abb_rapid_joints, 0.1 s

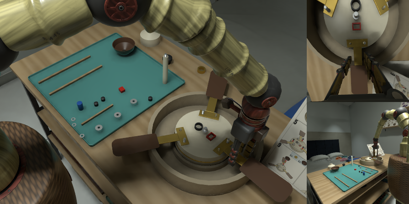R joints 27 37 27 73 1 42 58, 629 -298 84, 0 0 -100, 100 9 0, 44. Torso joints 254. Base. Camera 135 -542 868, 40 54 -74, 79 -61 -1
MoveAbsJ [26.7,37.0,27.2,73.5,0.6,41.9,57.9], vmax, fine, tool0;
g_MoveTo 44.5;
Set_torso [253.7];
Set_base [0.0,0.0,0.0];

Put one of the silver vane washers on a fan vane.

MoveAbsJ [26.6,35.3,26.8,74.3,0.6,43.3,58.0], vmax, fine, tool0;
g_MoveTo 23.4;
Set_base [0.0,-0.2,0.0];
